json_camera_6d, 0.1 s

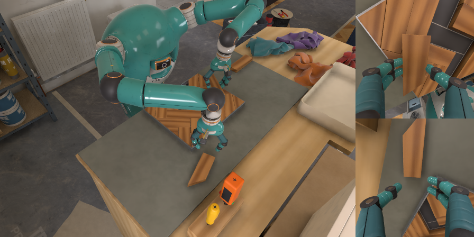R 112 99 915, 3 66 75, -94 -23 25, 53, tips 0 -36 146, 12 34 147, -12 34 147. L 169 -153 1135, -11 68 73, -96 12 -26, 44, tips 0 31 145, 12 -31 147, -12 -31 147. Base. Camera 841, 1 -66 -76
{"right": {"position": [0.112, 0.099, 0.915], "rotation": [-0.337, 0.714, -0.614, -0.941, -0.232, 0.246], "gripper": 0.053, "thumb": [0.000, -0.036, 0.146], "index": [0.012, 0.034, 0.147], "middle": [-0.012, 0.034, 0.147]}, "left": {"position": [0.169, -0.153, 1.135], "rotation": [0.268, 0.727, -0.633, -0.957, 0.124, -0.263], "gripper": 0.044, "thumb": [0.000, 0.031, 0.145], "index": [0.012, -0.031, 0.147], "middle": [-0.012, -0.031, 0.147]}, "base": [0.000, 0.000, 0.000]}

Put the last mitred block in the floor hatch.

{"right": {"position": [0.100, 0.132, 0.893], "rotation": [-0.397, 0.692, -0.603, -0.918, -0.293, 0.267], "gripper": 0.053, "thumb": [0.000, -0.035, 0.146], "index": [0.012, 0.035, 0.147], "middle": [-0.012, 0.034, 0.147]}, "left": {"position": [0.124, -0.155, 1.138], "rotation": [0.102, 0.753, -0.650, -0.984, -0.017, -0.175], "gripper": 0.029, "thumb": [0.000, 0.017, 0.142], "index": [0.012, -0.020, 0.144], "middle": [-0.012, -0.021, 0.144]}, "base": [0.000, 0.000, 0.000]}
